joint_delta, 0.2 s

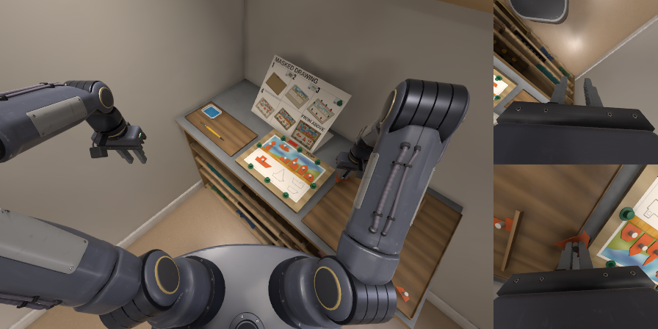R joints 0 44 -37 95 11 38 -23, 458 -389 73, 0 0 -100, 20 98 0, 11. L joints 21 9 11 103 -24 66 0, 397 337 272, 0 0 -100, -1 100 0, 30. Torso joints 566. Base. Head 0 56. Camera 44 0 767, 56 0 -83, 0 -100 0

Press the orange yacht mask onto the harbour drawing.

R451502534529452480446489 B500500500 E500500
